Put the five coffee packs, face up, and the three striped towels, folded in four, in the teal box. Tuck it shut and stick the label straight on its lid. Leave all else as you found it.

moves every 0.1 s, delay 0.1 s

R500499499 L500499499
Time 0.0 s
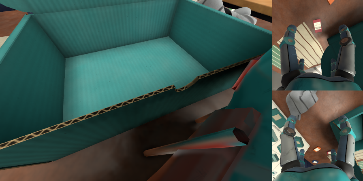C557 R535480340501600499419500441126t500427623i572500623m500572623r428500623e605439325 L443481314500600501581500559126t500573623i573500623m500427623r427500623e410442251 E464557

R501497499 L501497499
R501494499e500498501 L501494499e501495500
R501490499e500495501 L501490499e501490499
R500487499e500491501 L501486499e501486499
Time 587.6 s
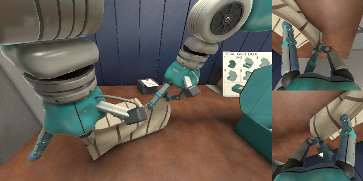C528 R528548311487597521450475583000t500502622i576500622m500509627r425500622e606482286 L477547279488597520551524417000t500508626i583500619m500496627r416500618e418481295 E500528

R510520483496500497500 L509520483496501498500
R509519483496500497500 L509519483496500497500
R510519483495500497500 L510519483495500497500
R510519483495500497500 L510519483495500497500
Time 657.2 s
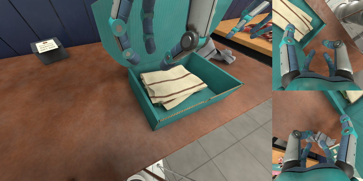C552 R594531329502599514468487594030t500475623i575500622m500518623r467500624e636467263 L509519278500600500532500405029t500525623i576500622m500482623r467500623e441450297 E500552

R514499480500504500500 L507498492500504499500 B503511515
R512499483500504500500 L506499493500504499500 B501512512
R511498483500504500500 L506499493500504500500 B500512512
R510498484500503500500 L505498493 B500513512
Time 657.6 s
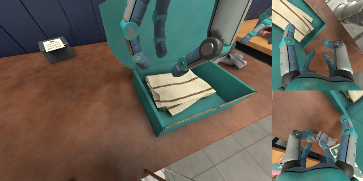C552 R600531321503599514474487596030t500475623i575500622m500518623r467500624e640464255 L513519275500600500526500403029t500525623i576500622m500482623r467500623e445450297 E500552

R507499489 L503499495500502500500 B499513510
R504499492500501500500 L502499497 B498514507
R504498493500502500500 L502499497500501500500
R504498495 L502499498500501500500
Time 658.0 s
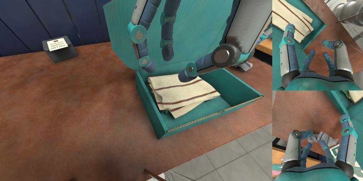C552 R603531316503599514476487596030t500475623i575500622m500518623r467500624e642463250 L514519274500600500523500403029t500525623i576500622m500482623r467500623e447451296 E500552

R502498496 L501499499500501500500
R501499498 L501499500
R501499499500501500500
hold
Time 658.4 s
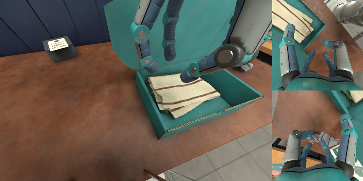C552 R603531315503599514477487597030t500475623i575500622m500518623r467500624e642462249 L515519274500600500522500403029t500525623i576500622m500482623r467500623e447451297 E500552

L500498498
R500498498
R501499498
L500499499500501500500
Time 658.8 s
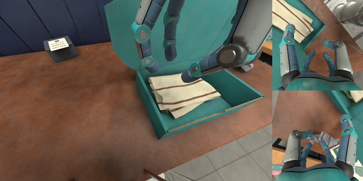C552 R604531315503599514478487597030t500475623i575500622m500518623r467500624e642462249 L515519274500600500522500403029t500525623i576500622m500482623r467500623e447451297 E500552

Ri506500498m500503500r495500501 L500499499500500500500 B500500500
R502499501t500501499i521500487m500501499r445500491
R505500506499499500500t500504500i516500490m500502500r443500489 L500499501
R509499506499498500500i511500492
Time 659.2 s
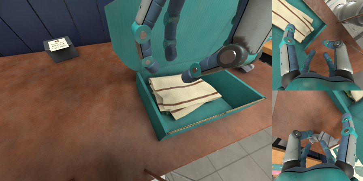C552 R605532316503599513478488597030t500476623i587500616m500519623r438500625e642462249 L515519273500600500522500403029t500525623i576500622m500482623r467500623e447451296 E500552

R512500509499497500500i506500495
R514503515498496500500r489500492
R515505519498495500500
R515505520498495500500
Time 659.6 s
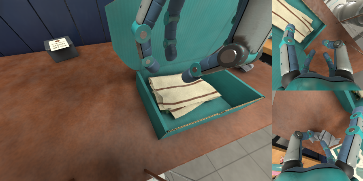C552 R610533321502599511473490596028t500479623i595500609m500520623r407500611e641465252 L515519274500600500522500403029t500525623i576500622m500482623r467500623e447451297 E500552

R514505520498495500500
R512507521498495500500
R509510522498495500500
R504511522498495500500
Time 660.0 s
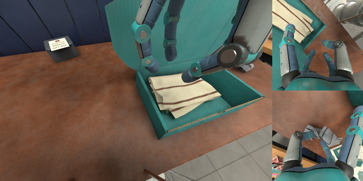C552 R616537331501600507465494594028t500479623i596500609m500520623r404500609e637470260 L515519274500600500522500403029t500525623i576500622m500482623r467500623e447451297 E500552

R499511521498495499500
R495512521498495499500
R494513521498496500500
R494514520498496500500
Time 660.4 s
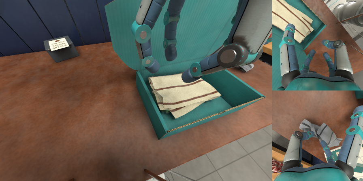C552 R615543340501600503458497591028t500479623i596500609m500520623r404500609e629475270 L515519274500600500522500403029t500525623i576500622m500482623r467500623e447451297 E500552

R494515519498496500500
R494516517
R495519513500499500500
R495520507500499500500
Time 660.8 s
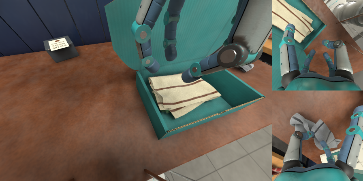C552 R612551348500600500454500589028t500479623i596500609m500520623r404500609e620481278 L515519274500600500522500403029t500525623i576500622m500482623r467500623e447451297 E500552

R493517502
R492512500
R493509499
R496505499
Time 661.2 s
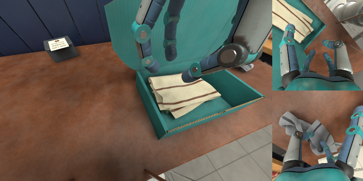C552 R609558349500600500454500589028t500479623i596500609m500520623r404500609e617485280 L515519274500600500522500403029t500525623i576500622m500482623r467500623e447451297 E500552

hold
hold
R499500499
R498508498
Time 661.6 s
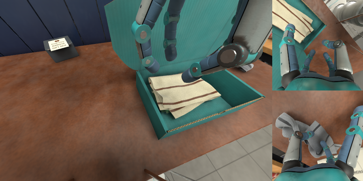C552 R609559349500600500454500589028t500479623i596500609m500520623r404500609e616485280 L515519274500600500522500403029t500525623i576500622m500482623r467500623e447451297 E500552

R497516498
R497520499
R497519499e492508503
R498511499
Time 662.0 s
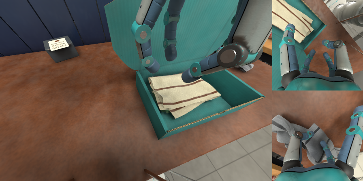C552 R607567349500600500454500589028t500479623i596500609m500520623r404500609e613489281 L515519274500600500522500403029t500525623i576500622m500482623r467500623e447451297 E500552

hold
R500498499
hold
hold
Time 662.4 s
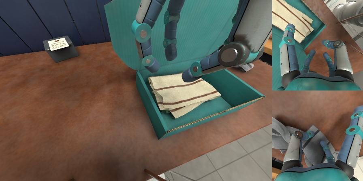C552 R607569349500600500454500589028t500479623i596500609m500520623r404500609e613489281 L515519274500600500522500403029t500525623i576500622m500482623r467500623e447451297 E500552

R500500499
R500501499
R500501499
R500501500
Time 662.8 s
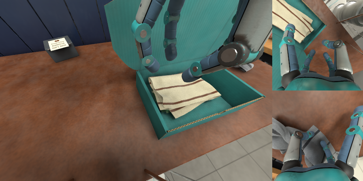C552 R607570349500600500454500589028t500479623i596500609m500520623r404500609e613490281 L515519274500600500522500403029t500525623i576500622m500482623r467500623e447451297 E500552

R500502500
R500502499
R500501499
R500501499
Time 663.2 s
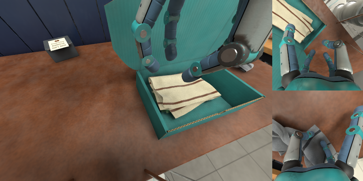C552 R607571349500600500454500589028t500479623i596500609m500520623r404500609e612491281 L515519274500600500522500403029t500525623i576500622m500482623r467500623e447451297 E500552

R499501499
R499502499
R500502499
R500502499
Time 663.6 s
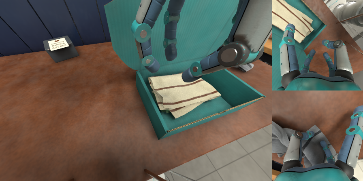C552 R607572349500600500454500589028t500479623i596500609m500520623r404500609e611491281 L515519274500600500522500403029t500525623i576500622m500482623r467500623e447451297 E500552

Rm500501500
hold
hold
hold
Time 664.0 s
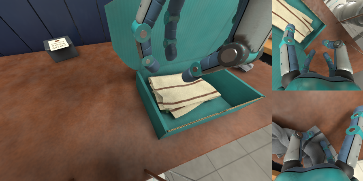C552 R607572349500600500454500589028t500479623i596500609m500520623r404500609e611492281 L515519274500600500522500403029t500525623i576500622m500482623r467500623e447451297 E500552

Rt500504500m500496500
R500501499
R500502499t500504500
R501502499t500504500m500496500
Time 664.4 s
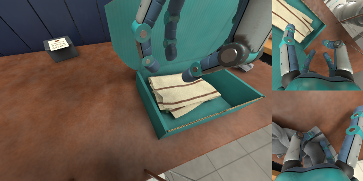C552 R607572349500600500453500589021t500483623i596500609m500518623r404500609e611492281 L515519274500600500522500403029t500525623i576500622m500482623r467500623e447451297 E500552

Rm500496501
Rt500503501
Rt500503501m500496501
R501503498t500504500m500495500
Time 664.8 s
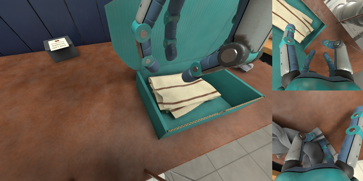C552 R607572349500600500453500589013t500487623i596500609m500514623r404500609e611492281 L515519274500600500522500403029t500525623i576500622m500482623r467500623e447451297 E500552

Rt500505500m500495500
Rm500495500
R500502498t500504500m500495500
Rt500505500m500501500
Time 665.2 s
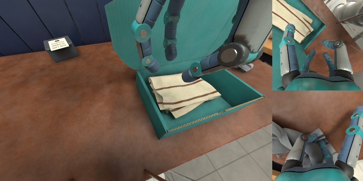C552 R607572349500600500454500589004t500492623i596500609m500509623r404500609e611492282 L515519274500600500522500403029t500525623i576500622m500482623r467500623e447451297 E500552

R501503498t500505500
Rt500502499m500497499
Rt500506495i498500502m500487493r502500502
R500502499t500511491i495500504m500478487r505500504
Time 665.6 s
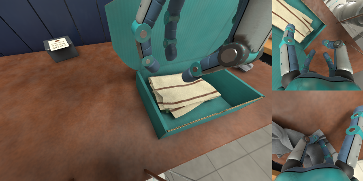C552 R607572349500600500453500589001t500495623i596500609m500509623r404500609e611492282 L515519274500600500522500403029t500525623i576500622m500482623r467500623e447451297 E500552

Rt500515490m500476485
R501502498i495500504r505500504
Ri495500504m500478485r505500504
Rt500515490i494500504r505500504
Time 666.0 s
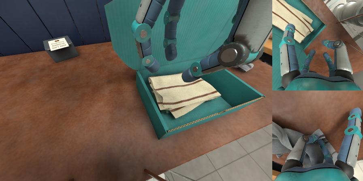C552 R607572349500600500453500589000t500494623i590500613m500507622r409500613e611492281 L515519274500600500522500403029t500525623i576500622m500482623r467500623e447451297 E500552

R501503499i494500504r506500504
Ri494500504r505500504
Ri494500503r504500503
Ri495500503r504500502
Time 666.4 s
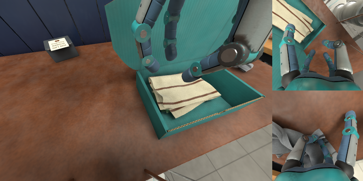C552 R607572349500600500454500589000t500494623i584500618m500507622r415500618e611492282 L515519274500600500522500403029t500525623i576500622m500482623r467500623e448451297 E500552

R501502498r501500501
Ri496500502
Ri498500501r501500500
Rr499500500
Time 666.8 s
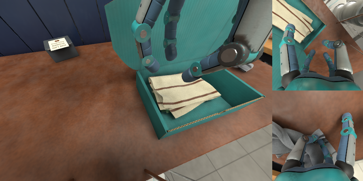C552 R607572349500600500453500589000t500494623i578500621m500507622r417500619e611492281 L515519274500600500522500403029t500525623i576500622m500482623r467500623e447451297 E500552

Ri499500500r500500499
R501503498r502500501
Ri498500501
Rr505500502
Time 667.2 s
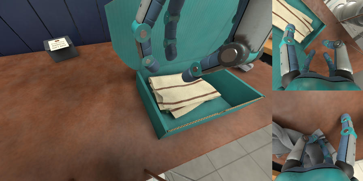C552 R607572349500600500454500589000t500494623i577500621m500507622r418500619e611492282 L515519274500600500522500403029t500525623i576500622m500482623r467500623e447451297 E500552

Rr503500502
Ri499500500r503500501
Rr503500501
Rr502500501
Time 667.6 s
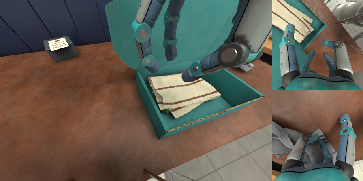C552 R607572349500600500454500589000t500494623i575500622m500507622r422500621e611492282 L515519274500600500522500403029t500525623i576500622m500482623r467500623e447451297 E500552

Rr502500501
hold
R502500498
R503496499
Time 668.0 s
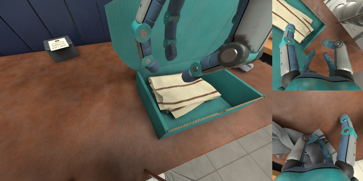C552 R607572349500600500453500589000t500494623i575500622m500507622r424500622e611492281 L515519274500600500522500403029t500525623i576500622m500482623r467500623e447451297 E500552

R505489500500499500500
R506481500
R507476500500499500500
R508472500500498500500
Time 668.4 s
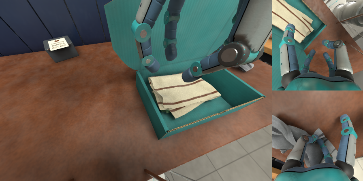C552 R609567349500600500453500588000t500494623i575500622m500507622r424500622e614488280 L515519274500600500522500403029t500525623i576500622m500482623r467500623e447451297 E500552

R507470500500497500500
R506469499500497500500
R505469499500497499500
R504469498501496499500
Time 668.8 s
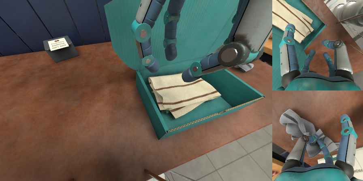C552 R612554349500600500449500586000t500494623i575500622m500507622r424500622e619482279 L515519274500600500522500403029t500525623i576500622m500482623r467500623e447451297 E500552

R504469498502495499500
R504469498504494499500e513481493
R503469497504494498500
R503469497504494498500
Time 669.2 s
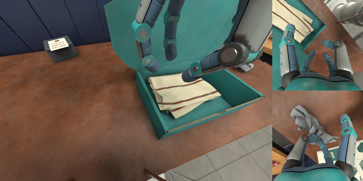C552 R614541349502600505442497581000t500494623i575500622m500507622r424500622e625474275 L515519274500600500522500403029t500525623i576500622m500482623r467500623e447451297 E500552

R503469497505493498500
R503469497506493497500
R502469497506493497500
R502468497506493498500
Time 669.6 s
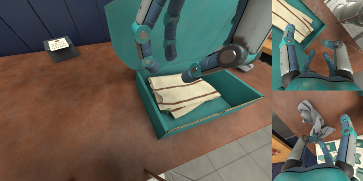C552 R616528349505599513434494575000t500494623i575500622m500507622r424500622e630468270 L515519274500600500522500403029t500525623i576500622m500482623r467500623e447451297 E500552

R502469496506493497500
R501469496506494497500
R501469496506495498500
R501469496506495498500
